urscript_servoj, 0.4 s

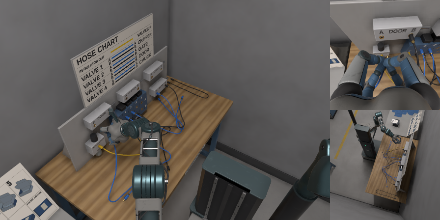R joints 48 98 23 86 -41 26 118, -156 -587 271, -8 -76 -64, -66 52 -54, 9, tips 0 -12 151, 5 0 148, 0 16 155, -11 0 152. Torso joints 576. Base. Camera 357 42 1146, -61 -39 -69, -54 84 1
servoj([0.8455, 1.7060, 0.4049, 1.5079, -0.7181, 0.4547, 2.0617])
rq_move(241)
set_thumb([0.000, -0.012, 0.151])
set_index([0.005, 0.000, 0.148])
set_middle([0.000, 0.016, 0.155])
set_ring([-0.011, 0.000, 0.152])
set_torso([0.576])
set_base([0.000, 0.000, 0.0000])

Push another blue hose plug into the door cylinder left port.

servoj([0.9769, 1.5235, 0.5101, 1.3345, -0.7925, 0.5058, 2.1066])
rq_move(254)
set_thumb([0.000, 0.000, 0.145])
set_index([-0.011, 0.000, 0.137])
set_middle([0.000, -0.013, 0.135])
set_ring([0.012, 0.000, 0.135])
